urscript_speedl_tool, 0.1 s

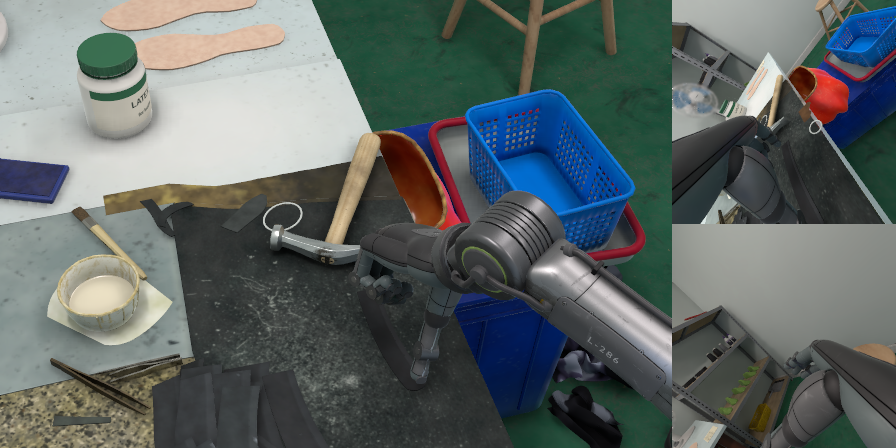R 618 706 1733, -91 27 -31, -32 1 95, 114, tips 18 -13 147, 25 124 148, 5 125 149, -15 125 145, -33 123 122. L 57 884 709, -31 94 -12, 34 -1 -94, 83, tips 18 13 147, 18 -124 147, 7 -52 88, -12 -48 78, -25 -46 71. Camera 1665, -1 72 70, 100 1 0

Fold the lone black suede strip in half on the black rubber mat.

speedl(in_tool([0.000, 0.000, -0.001, 0.00, 0.00, 0.00]), a=5) # right
rq_move(0) # right
set_thumb([0.000, 0.000, 0.000]) # right
set_index([0.000, 0.000, 0.000]) # right
set_middle([0.000, 0.000, 0.000]) # right
set_ring([0.000, 0.000, 0.000]) # right
set_little([0.000, 0.000, 0.000]) # right
speedl(in_tool([0.005, -0.006, 0.007, 0.00, 0.00, 0.00]), a=5) # left
rq_move(71) # left
set_thumb([0.000, 0.000, 0.000]) # left
set_index([0.000, 0.000, 0.000]) # left
set_middle([0.000, 0.000, 0.000]) # left
set_ring([0.000, 0.000, 0.000]) # left
set_little([0.000, 0.000, 0.000]) # left
